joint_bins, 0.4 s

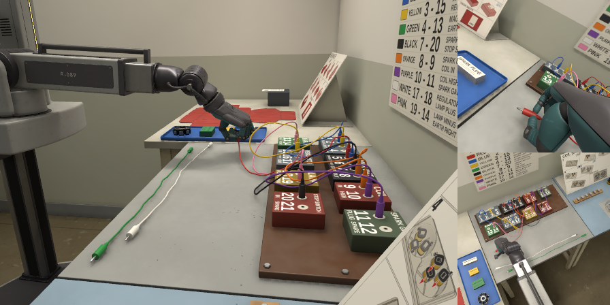R joints -3 86 57 16 -49 -6, 693 100 31, 0 21 -98, 99 12 3, 0, tips 19 37 103, 19 58 104, 7 32 73, -8 29 67, -17 31 59. Torso joints 609. Base. Camera 867 -878 314, -20 93 -30, 98 20 -2

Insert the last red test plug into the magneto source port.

109 136 170 65 131 139 0 128 130 127 128 126 127 128 128 126 128 128 127 129 128 126 128 128 128 128
